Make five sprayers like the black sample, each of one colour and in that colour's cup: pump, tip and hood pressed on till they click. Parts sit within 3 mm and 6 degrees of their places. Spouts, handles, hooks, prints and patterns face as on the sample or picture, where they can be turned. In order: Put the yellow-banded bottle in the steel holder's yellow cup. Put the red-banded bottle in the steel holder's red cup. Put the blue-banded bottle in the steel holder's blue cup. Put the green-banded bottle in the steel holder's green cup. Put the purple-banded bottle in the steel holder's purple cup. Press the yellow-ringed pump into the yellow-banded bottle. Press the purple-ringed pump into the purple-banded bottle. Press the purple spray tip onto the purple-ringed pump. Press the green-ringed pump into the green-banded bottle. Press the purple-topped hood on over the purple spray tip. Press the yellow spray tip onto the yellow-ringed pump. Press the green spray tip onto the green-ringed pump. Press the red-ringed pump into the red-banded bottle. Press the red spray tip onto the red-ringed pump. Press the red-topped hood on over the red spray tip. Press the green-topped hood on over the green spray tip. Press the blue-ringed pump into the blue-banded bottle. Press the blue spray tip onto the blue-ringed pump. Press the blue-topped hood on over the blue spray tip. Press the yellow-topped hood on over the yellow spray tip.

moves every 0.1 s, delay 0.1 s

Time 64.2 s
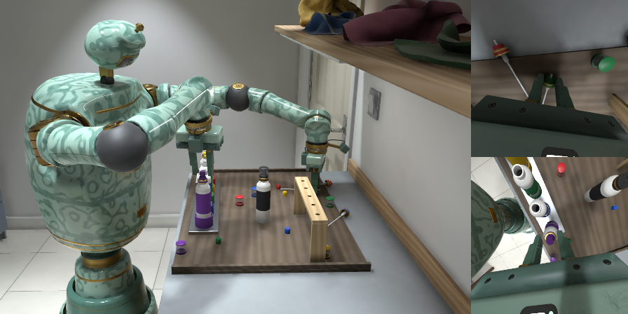C519 R480601513504598521598501480034e450557436 L564635568502600498471499404024e503568608

R500497500
R499493499
R498489497499500500500 L500497500
R498487492498499500500 L500492500
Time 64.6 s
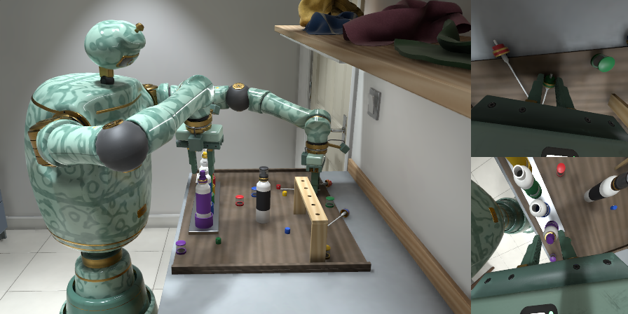C519 R481600513504598521598500480034e450557435 L564635568502600498471499404024e503568608

R496489484495495500500 L499487500500501499500
R492498472490490501500 L497482499499505497500
R490510463488485501500 L495477497497511493500
R489524462490479501500 L491473494494519488500
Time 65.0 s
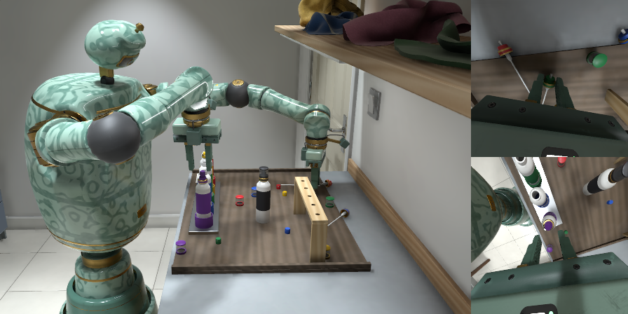C519 R479596505502599513599499487034e447552434 L564630568504600498468499405024e503565610

R488537466493475500500 L486471491492526485500
R488545471495475500500 L482472490490528486500
R488547474497475500500 L478473490488528488500
R488545478499477500500 L474474491487529490500
